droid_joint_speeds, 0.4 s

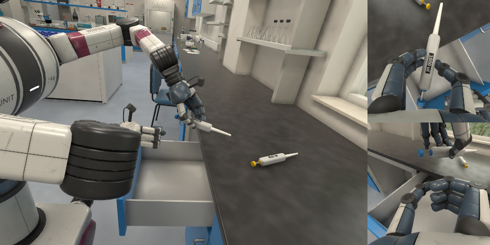R joints 98 4 63 121 -8 92 9, 527 124 912, 89 43 -19, 46 -87 20, 0, tips 0 1 145, 23 11 108, 0 11 108, -23 11 108. L joints 126 43 69 113 76 54 -45, 643 129 960, 51 -24 -82, -51 -86 -6, 17, tips 0 19 144, 23 -13 146, 0 -16 147, -23 -84 143. Torso joints 142. Camera 541 -482 1257, 9 89 -44, 99 -6 9

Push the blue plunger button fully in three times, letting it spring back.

[-0.22, 0.10, -0.26, 0.34, -0.36, 0.37, 0.12, 1.00, 0.000, 0.000, 0.000, 0.000, 0.000, 0.000, 0.000, 0.000, 0.000, 0.000, 0.000, 0.000, -0.07, 0.20, 0.03, 0.26, 0.17, -0.16, -0.72, 0.98, 0.000, 0.000, 0.000, 0.000, 0.000, 0.000, 0.000, 0.000, 0.000, 0.000, 0.000, 0.000, 0.000]
